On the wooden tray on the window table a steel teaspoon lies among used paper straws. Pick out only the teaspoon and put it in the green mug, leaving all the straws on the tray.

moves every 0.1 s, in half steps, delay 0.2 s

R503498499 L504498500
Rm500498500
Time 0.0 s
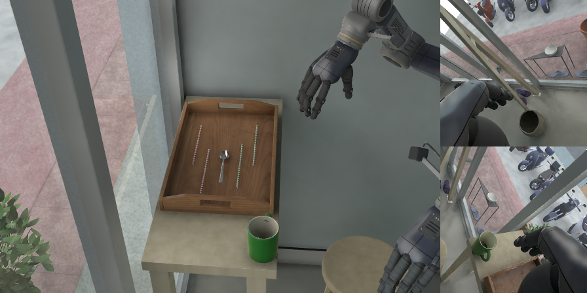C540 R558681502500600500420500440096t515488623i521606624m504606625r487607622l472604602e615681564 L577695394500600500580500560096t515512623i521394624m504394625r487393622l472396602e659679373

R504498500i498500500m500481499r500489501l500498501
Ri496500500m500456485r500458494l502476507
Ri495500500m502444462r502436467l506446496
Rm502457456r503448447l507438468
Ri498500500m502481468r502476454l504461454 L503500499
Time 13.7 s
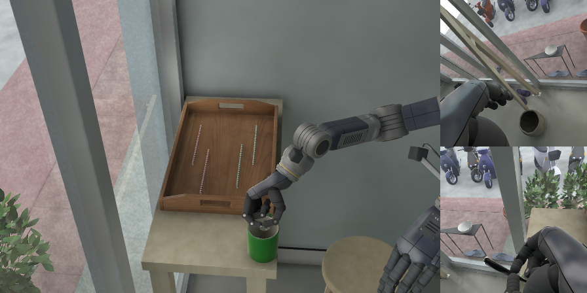C540 R518739459497574433402512517000t517538606i519553608m507544569r490541561l478540555e606721536 L577695394500600500580500560096t515512623i521394624m504394625r487393622l472396602e659679373

R503520507
R503516507
R505508503
hold
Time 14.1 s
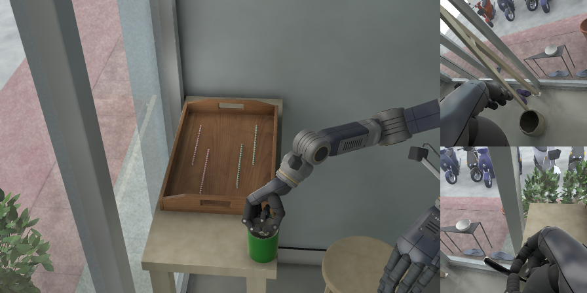C540 R518744460497574433402512517000t517538606i519553608m507544569r490541561l478540555e608724535 L577695394500600500580500560096t515512623i521394624m504394625r487393622l472396602e659679373

R503498499
hold
Rt501502500i501497498
Rt500501500i500499499
Rt500499500i500501500
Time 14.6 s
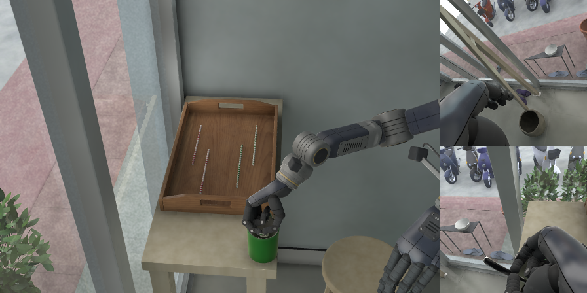C540 R518746461497574433402512517000t517538606i519553608m507544569r490541561l478540555e609725535 L577695394500600500580500560096t515512623i521394624m504394625r487393622l472396602e659679373

Rt500498500i500502500
Rt500496500i499504500
Rt500495501i499505500
Rt500495500i499507500m500500502r500500502l500500502
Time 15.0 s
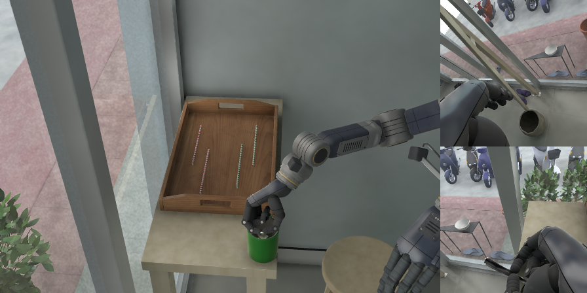C540 R518746461497574433402512517000t517537606i519554608m507544569r490541561l478540555e609725535 L577695394500600500580500560096t515512623i521394624m504394625r487393622l472396602e659679373

Rt500498500m500499503r500499503
Rm500499503
Rm500500502r500499503l501500502
R504496500t500495500i499504500m500500502r500500502
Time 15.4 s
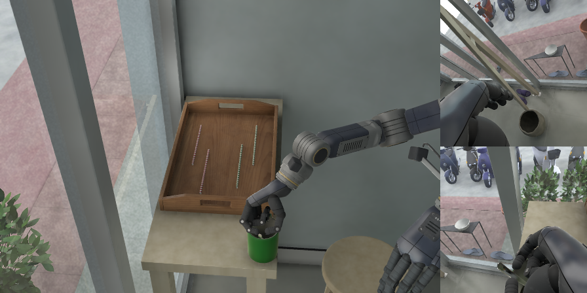C540 R518746461497574433402512517005t517532606i518561608m507543570r490541563l478540557e609725535 L577695394500600500580500560096t515512623i521394624m504394625r487393622l472396602e659679373

R505486508t499488501i498513500r500500502
R505474515t498483503i497518503m500501502l500500501
R505458522t498486503e494480517
R505444529e490472522
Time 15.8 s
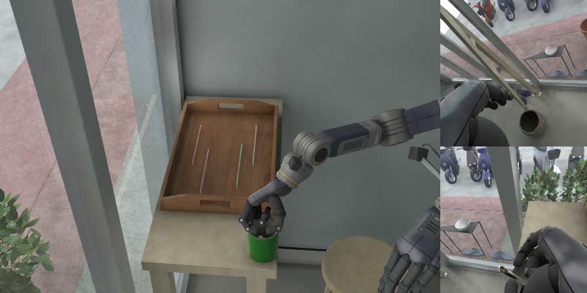C540 R518745462497574433402512517012t517528606i517566608m507543573r490540565l479539559e609725536 L577695394500600500580500560096t515512623i521394624m504394625r487393622l472396602e659679373

R506434535e490472522
R506428535e490470520
R506432532t500499500e489470517
R505444525e490474515
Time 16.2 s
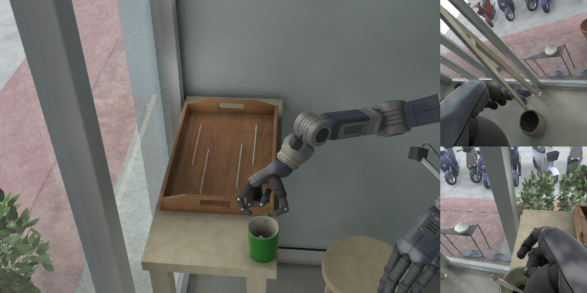C540 R519736467497574433402512517033t515514609i515580611m507544574r490540566l478539559e608720540 L577695394500600500580500560096t515512623i521394624m504394625r487393622l472396602e659679373

R504458519
R504470512
R504484505
hold
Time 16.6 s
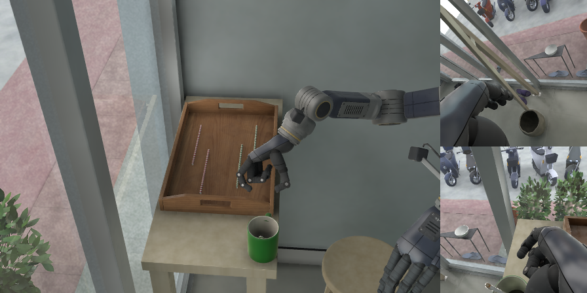C540 R519722474497574433402512517034t515513609i515580611m507544574r490540566l478539559e607714544 L577695394500600500580500560096t515512623i521394624m504394625r487393622l472396602e659679373

hold
hold
hold
hold
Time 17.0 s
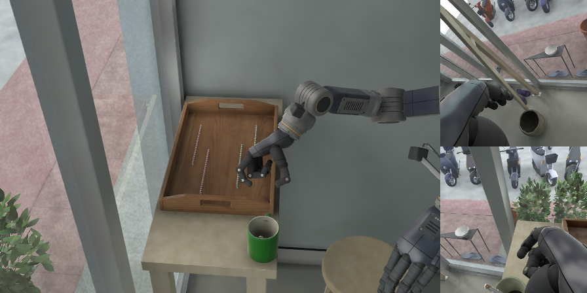C540 R519720475497574433402512517034t515513609i515580611m507544574r490540566l478539559e606714545 L577695394500600500580500560096t515512623i521394624m504394625r487393622l472396602e659679373

hold
hold
hold
hold
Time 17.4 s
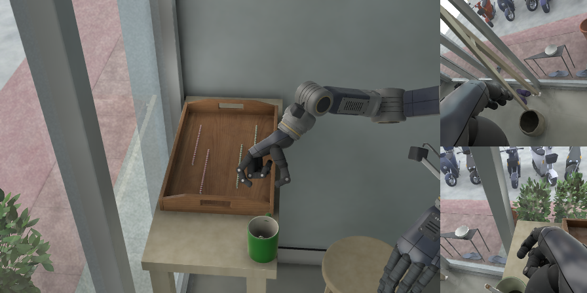C540 R519720475497574433402512517034t515513609i515580611m507544574r490540566l478539559e606714545 L577695394500600500580500560096t515512623i521394624m504394625r487393622l472396602e659679373

hold
hold
hold
hold
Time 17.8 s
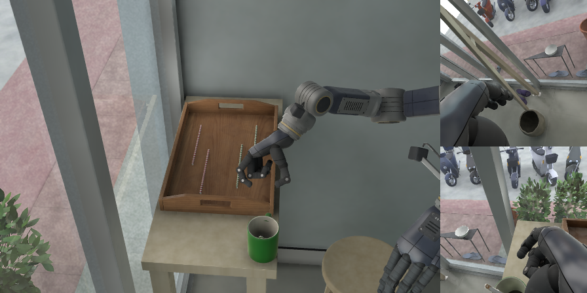C540 R519720475497574433402512517034t515513609i515580611m507544574r490540566l478539559e606714545 L577695394500600500580500560096t515512623i521394624m504394625r487393622l472396602e659679373

done
